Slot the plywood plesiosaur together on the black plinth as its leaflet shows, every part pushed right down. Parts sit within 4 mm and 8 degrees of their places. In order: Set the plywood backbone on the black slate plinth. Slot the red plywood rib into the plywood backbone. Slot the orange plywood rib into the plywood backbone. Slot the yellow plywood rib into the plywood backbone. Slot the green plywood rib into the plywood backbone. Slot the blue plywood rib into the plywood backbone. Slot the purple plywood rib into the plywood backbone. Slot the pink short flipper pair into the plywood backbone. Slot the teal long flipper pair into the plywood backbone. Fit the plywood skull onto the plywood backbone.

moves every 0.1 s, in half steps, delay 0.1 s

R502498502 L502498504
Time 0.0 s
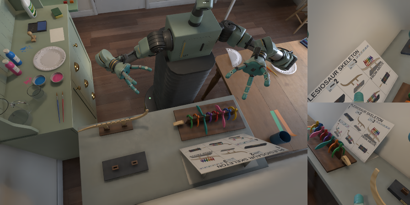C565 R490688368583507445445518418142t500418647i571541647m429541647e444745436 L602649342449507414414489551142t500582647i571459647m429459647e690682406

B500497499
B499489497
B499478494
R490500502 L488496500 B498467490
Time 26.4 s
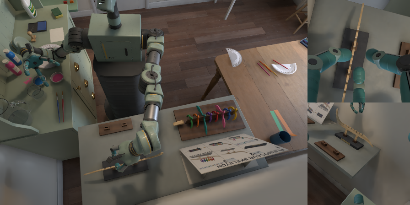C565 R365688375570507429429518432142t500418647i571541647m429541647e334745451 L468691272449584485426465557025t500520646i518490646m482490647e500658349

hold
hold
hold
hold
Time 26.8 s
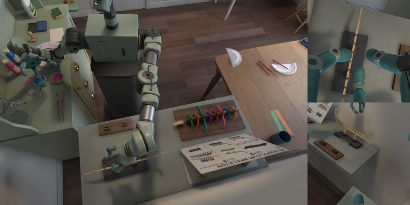C565 R365688375570507429429518432142t500418647i571541647m429541647e333745451 L468691272448584485426465557025t500520646i518490646m482490647e500658349

hold
hold
hold
hold
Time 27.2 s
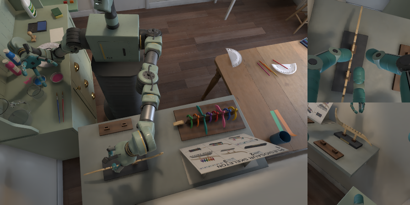C565 R364689375570507429429519432142t500418647i571541647m429541647e333745451 L467691272449585485426465557025t500520646i518490646m482490647e499658349

hold
L504498508
hold
hold
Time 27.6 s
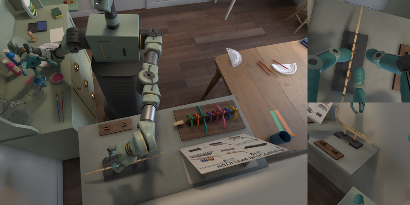C565 R364688375570507429429518432142t500418647i571541647m429541647e333745451 L467691272449584485426465557025t500520646i518490646m482490647e499658349

L510498508500500496500e552508497
L522496514500498494500e592510497
L536494518498496492500
L554494527498494488500
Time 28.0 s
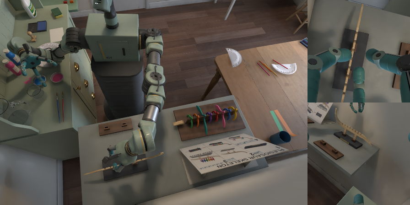C565 R364689375570507429429519432142t500418647i571541647m429541647e334745451 L470691273452586484424468556025t500520646i518490646m482490647e512659349

L572488535498494480500
L591486545498490472500
L603486551498486468500
L609488558498484466500
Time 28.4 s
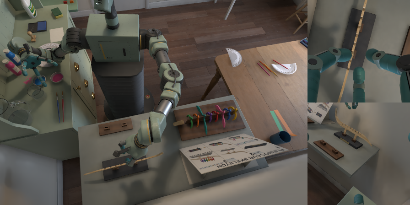C565 R364688375570507429429518432142t500418647i571541647m429541647e333745451 L483690278464591481418478552025t500520646i518490646m482490647e526658351

L611488560496482466500
R502498502 L611490564496480466500
L609492568494476468500
L605494571492474468500
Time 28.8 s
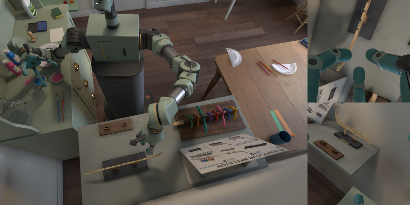C565 R364688375570507429429518432142t500418647i571541647m429541647e333745451 L506688290490596475408501540025t500520646i518490646m482490647e548651362

L603498573490474470500
L603500573490474472500
L603504575490472474500
L601506575490472478500
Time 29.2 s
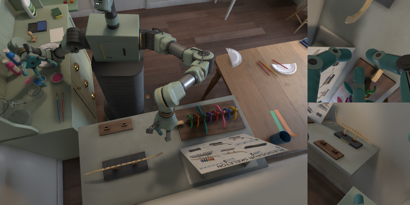C565 R364688375570507429429518432142t500418647i571541647m429541647e333745451 L523688301510595469405518526025t500520646i518490646m482490647e560649371

L601510577488472480500
L601512575486472484500
L601516575486472486500
L603518573486474492500
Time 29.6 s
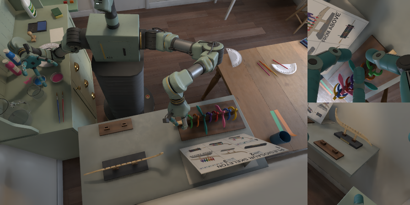C565 R364688375570507429429518432142t500418647i571541647m429541647e333745451 L542690314527590464405531506025t500520646i518490646m482490647e573649384

L603522573484478496500
L605526569484480500500
L605528567482482504500
L607532563482484510500
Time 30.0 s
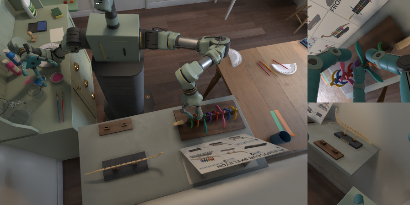C565 R364688375570507429429518432142t500418647i571541647m429541647e333745451 L561695327534585460406533490025t500520646i518490646m482490647e586655400

L607534559480488514500
L609538556480492518500
L611540554478494520500
L611544550478498524500
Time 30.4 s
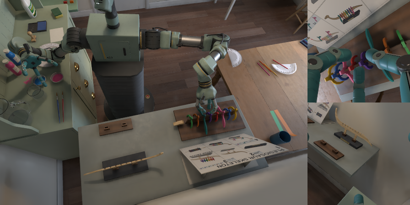C565 R364688375570507429429518432142t500418647i571541647m429541647e333745451 L581701337529583452405522479025t500520646i518490646m482490647e596671422

L609546544478500528500
L594554535480502524500
L570564525484502518500
L538564517490502510500
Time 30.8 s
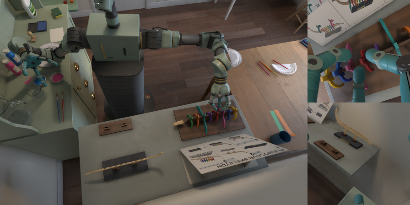C565 R365688375570507429429518432142t500418647i571541647m429541647e333745451 L600711344516579441403504478025t500520646i518490646m482490647e598686443

L516554508
L504534504
hold
hold
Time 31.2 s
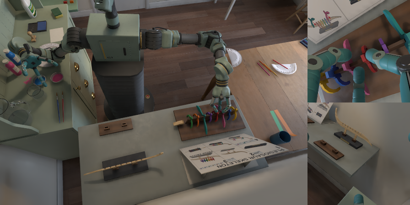C565 R364688375570507429429518432142t500418647i571541647m429541647e333745450 L603720345514578438402500478025t500520646i518490646m482490647e597691450

hold
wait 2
L498498500
L496496500
L496496500
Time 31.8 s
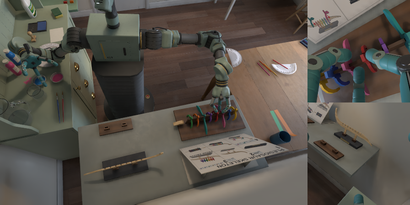C565 R364688375570507429429518432142t500418647i571541647m429541647e333745451 L603721345514578438402500478025t500520646i518490646m482490647e597691450

hold
hold
L504512500
L510524500
L510532500
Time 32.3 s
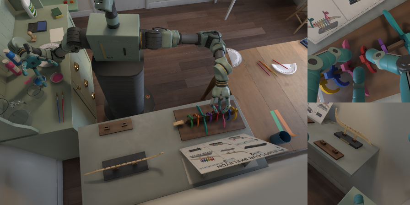C565 R364688375570507429429518432142t500418647i571541647m429541647e333745451 L603721345514578438402500478025t500520646i518490646m482490647e597691450

L506530502500502500500
L500520502
hold
hold
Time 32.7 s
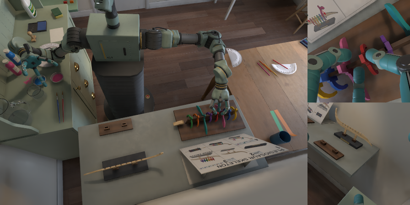C565 R365688375570507429429518432142t500418647i571541647m429541647e333745451 L605727345513578438402500479025t500520646i518490646m482490647e597691451

Lt500496500i497502500m504502500
Lt500495500i496502500m505502500
Lt500495500i496502500m505502500
Lt500495500i496502500m505503500
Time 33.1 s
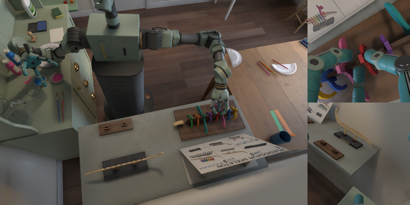C565 R364688375570507429429518432142t500418647i571541647m429541647e333745451 L604727345513578438402500479017t500516646i515491646m486492647e597691451

Lt500495500i496502500m505503500
L500496502t500501500i496502500m500500499
Lt500501499i496503500m500500499
Li496503500
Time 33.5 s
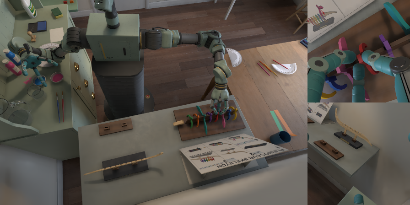C565 R364688375570507429429518432142t500418647i571541647m429541647e333745451 L604727345513578439402500479012t500514647i511493647m488493648e596691451

Li496503500
Li495503500
Lt500498499i497502498m503501498
Lt500493497i494504495m509505496
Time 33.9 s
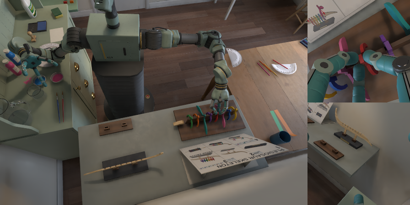C565 R364688375570507429429518432142t500418647i571541647m429541647e333745451 L604727345513578438402500479009t500516647i506496647m487493647e597691451

Lt500489495i490506493m513507493
Lt500493497i496504497m506503497
L500494502t500493497i495505496m505503497
L500478502t500492496i493506495m507504496
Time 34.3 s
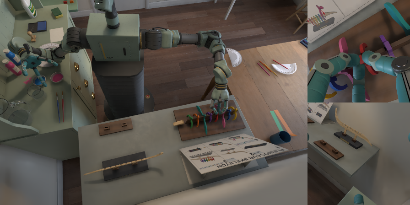C565 R364688375570507429429518432142t500418647i571541647m429541647e333745451 L604727345513578438402500479003t500514646i505496645m492496644e597691451

L500458502t500490495i491508493m509505494
L500430502i492508494m509505495e502494486
L498408502e504486478
L496386500e504480466
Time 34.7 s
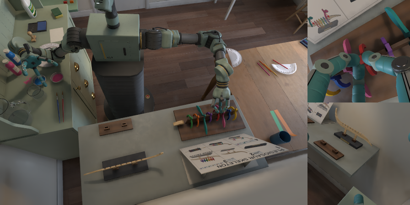C565 R364688375570507429429518432142t500418647i571541647m429541647e333745451 L605719345513578438402500479003t500514646i505497645m493496644e597690449

L490378498
L478374490
L464382482t500489495i491508493m509505494
L442396469t500490495i492508494m509505495
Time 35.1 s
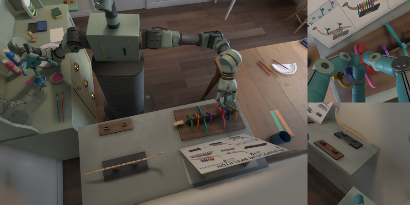C565 R365688375570507429429518432142t500418647i571541647m429541647e333745451 L602697343513578438402500479003t500514646i505497645m493496644e598683440

L425412457500498500500
L407436449
L397458443
L391478440
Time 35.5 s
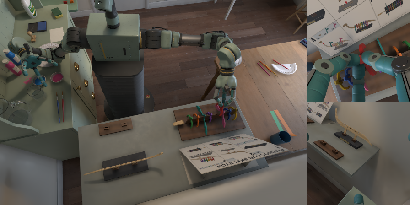C565 R364688375570507429429518432142t500418647i571541647m429541647e333745451 L591683337513578439402500479003t500514646i505497645m493496644e597675430

L389490438
L389496438
L389498438
L389496438e461454411
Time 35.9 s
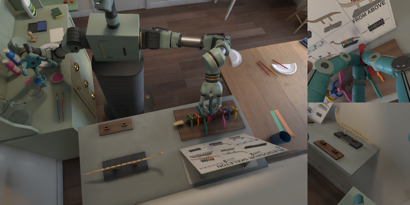C565 R364688375570507429429518432142t500418647i571541647m429541647e333745451 L571681325514578439402500478002t500514646i505497645m493496644e594666416

L389496438500498500500
L391496440
L391496440
L391498438i493509495
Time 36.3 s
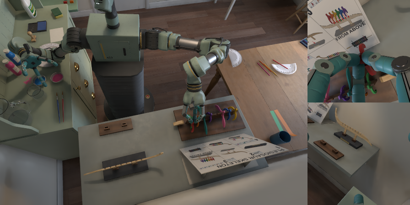C565 R364688375570507429429518432142t500418647i571541647m429541647e333745451 L551681313514578439403500477002t500514646i505497645m493496644e586658399

L391498438
L391498438
L391496438
L391496438
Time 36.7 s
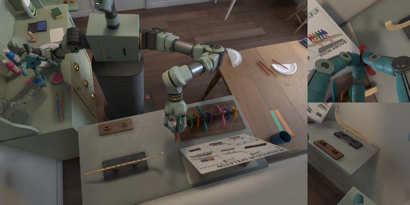C565 R364688375570507429429518432142t500418647i571541647m429541647e333745451 L528681300515578439403500477003t500514646i505497646m493496644e569651378

L391496440498498500500
L391498440
L393500441
L401514443
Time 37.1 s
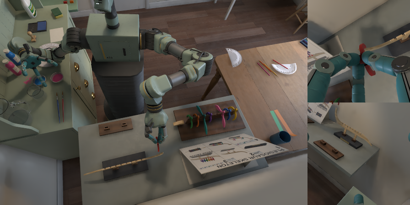C565 R364688375570507429429518432142t500418647i571541647m429541647e333745451 L508681288515578439403500476003t500514646i505497646m493496644e551648365

L411530449
L429552461t499488494i491510492m510506493
L448568471t499490495i493509494m508505495
L470578484t499490495
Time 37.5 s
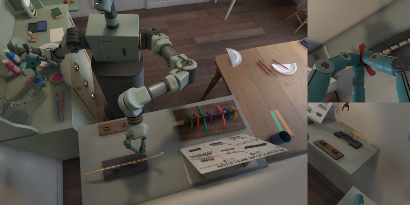C565 R364689375570507429429518432142t500418647i571541647m429541647e333745451 L491688279515578439403500476002t500514646i505497645m494496644e538652357

L486582492t499489495
L494582500t499489495
L500578502
L502566504
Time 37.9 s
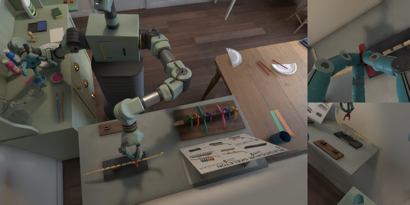C565 R364688375570507429429518432142t500418647i571541647m429541647e333745451 L488703277515578439403500476003t500514646i505497645m493496644e537661354

L502550502
L502528504500500502500
hold
hold
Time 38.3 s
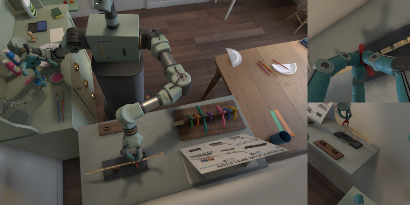C565 R364688375570507429429518432142t500418647i571541647m429541647e333745451 L488712277515578439403500476003t500514646i505497645m493496644e538665353

hold
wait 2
L506498502
hold
hold
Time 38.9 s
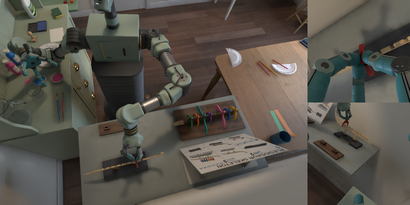C565 R364689375570507429429518432142t500418647i571541647m429541647e333745451 L488712277515578439403499476003t500514646i505497645m493496644e538665353

hold
hold
L502498500502496502500
L502498496506490508500
L502500496506486512500
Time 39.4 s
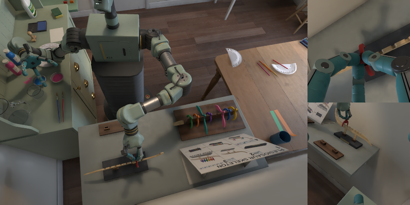C565 R364688375570507429429518432142t500418647i571541647m429541647e333745451 L489712277515578440403499475003t500514646i505497645m493496644e538666353

L502504496506488510500
L502506500504492506500t499489494i494509495
L502508502
L500510504
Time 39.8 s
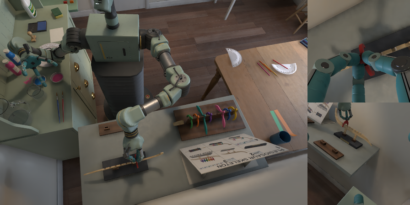C565 R364689375570507429429518432142t500418647i571541647m429541647e333745451 L489713276514581443405495468003t500514646i506497645m494496644e537667352

L502512504
L502510502
L502510502
L502510502
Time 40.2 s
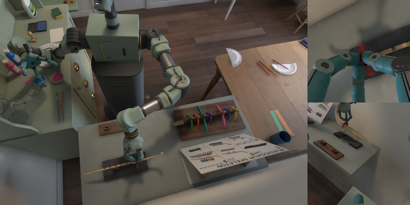C565 R364688375570507429429518432142t500418647i571541647m429541647e333745451 L489716276514581444405495468003t500514646i506497646m494495644e537668352

L502512504
L502512504
L502512504
L502510502t499489494i494508495m508506494
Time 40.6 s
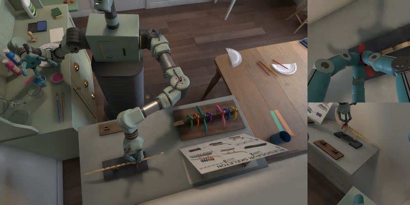C565 R364688375570507429429518432142t500418647i571541647m429541647e333745451 L489718276514581444405495468003t500514646i506497646m494495644e537669352

L502510502
L502510502
L502510504
L502506504
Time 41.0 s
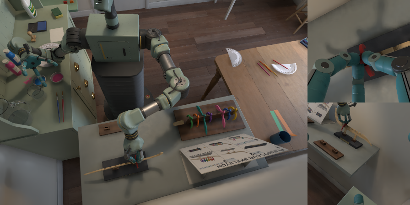C565 R364688375570507429429518432142t500418647i571541647m429541647e333745451 L489720276514581444405495468002t500514646i506497646m494496644e537671352

hold
hold
Lt499489495i495507496
L502494504t500495498i498504499m504503498
L502492506t500501500i500501500m499500500
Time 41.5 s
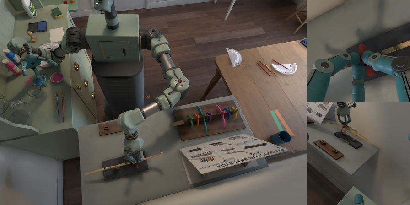C565 R364688375570507429429518432142t500418647i571541647m429541647e333745451 L489721276514581444405495468003t500514646i506497646m494496644e537671352

Lt500501500i501499500m498499500
Lt500502500i502499500m497499500
Lt500503500i503498500m497498500
L502494502t500506500i510494500m494497501
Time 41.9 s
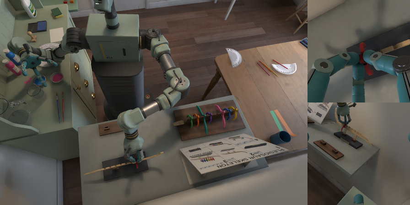C565 R364688375570507429429518432142t500418647i571541647m429541647e333745451 L489721277514581444405495468008t500516646i508496646m491494644e537671352

L502482500m493496502
L504464500t500501500m494497502
L510436506m496498501e500472504
L520414516t500499500
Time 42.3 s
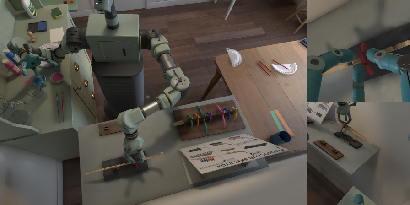C565 R364689375570507429429518432142t500418647i571541647m429541647e333745451 L489717276514581444405495468023t500521646i517491646m485491646e537668352

L546414535498502500500
L571428551498502498500
L591458567498504498500m499500500
L599480573
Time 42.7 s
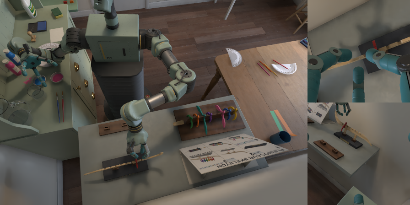C565 R364689375570507429429518432142t500418647i571541647m429541647e333745451 L497703283514581443405495469024t500520646i517490646m483490646e549660359

L603496575500504498500
L603498575500504498500
L603498577500504496500
L603498577
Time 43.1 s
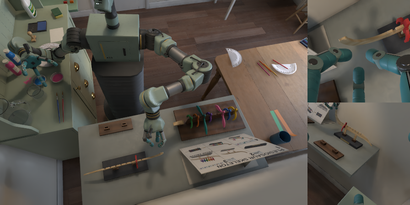C565 R364688375570507429429518432142t500418647i571541647m429541647e333745451 L516702296514580442404496472024t500520646i517490646m483490646e568661373

L601498577500504498500
L601500575498504498500
L603498575498504498500
L603498575
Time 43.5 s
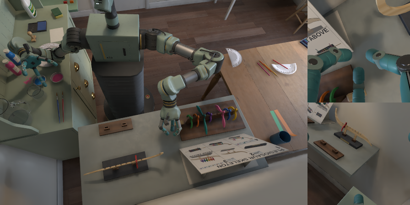C565 R364688375570507429429518432142t500418647i571541647m429541647e333745451 L534702310514579440403497474024t500520646i517490646m482490646e583665391

L603498577500504498500
L601498577500504496500
L601500577498504496500
L597504573
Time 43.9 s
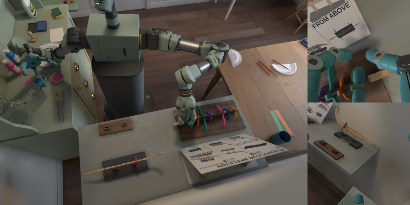C565 R364688375570507429429518432142t500418647i571541647m429541647e333745451 L551702322513579440403498476024t500520646i517490646m482490646e592669407

L589520567500502498500
L579538559500502498500
L557560545500502498500
L538572531
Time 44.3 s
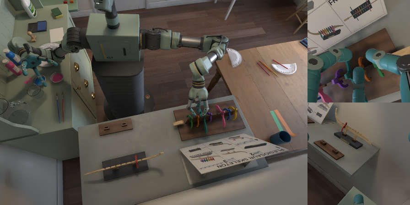C565 R364688375570507429429518432142t500418647i571541647m429541647e333745451 L569707335513578439402499478024t500520646i517490646m482490646e598679431

L518568516
L508554508
L500532504
hold
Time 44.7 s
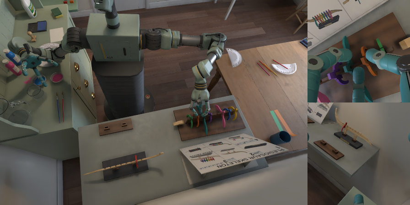C565 R364688375570507429429518432142t500418647i571541647m429541647e333745451 L573718338513578439402500478024t500520646i517490646m482490646e598682435

hold
hold
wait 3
L498496500
hold
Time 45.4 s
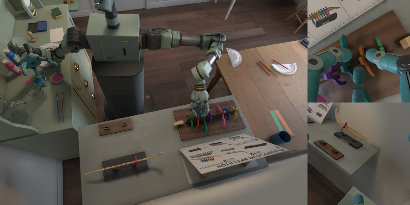C565 R364688375570507429429518432142t500418647i571541647m429541647e333745451 L573720338514578439402500478024t500520646i517490646m482490646e598682436

hold
L498498502
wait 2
L506506504500502500500
L512514506
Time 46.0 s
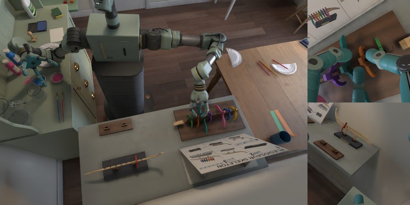C565 R364688375570507429429518432142t500418647i571541647m429541647e333745451 L572720338514578439402500478024t500520646i517490646m482490646e598682435

L516522506
L512524504
L506522504
L502520502
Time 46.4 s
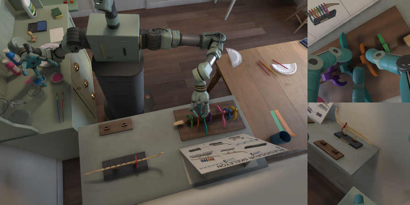C565 R364688375570507429429518432142t500418647i571541647m429541647e333745451 L575724338513578439402500479024t500520646i517490646m482490646e598683437

L500512502
hold
hold
Lt500496500i497502500m503501500
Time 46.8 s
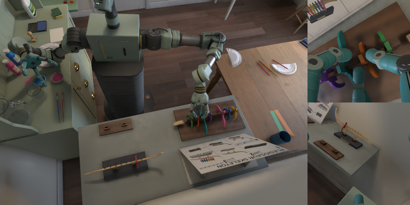C565 R364688375570507429429518432142t500418647i571541647m429541647e333745451 L575727338513578439402500479024t500520646i517490646m482490646e598683438

Lt500495500i496502500m503502500
Lt500495500m503502500
Lt500495500i496502500m503502500
Lt500495500i496502500m503502500
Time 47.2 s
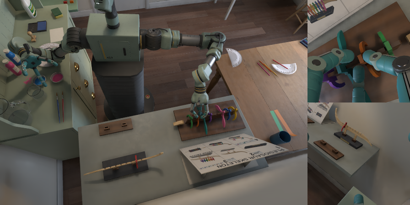C565 R364688375570507429429518432142t500418647i571541647m429541647e333745451 L575727338513578439402500479015t500515647i513492646m486492646e598683438

Lt500501500i496502500m503502500
L500498502i496502500m504502500
Li496503500m504502500
Li496503500m504502500
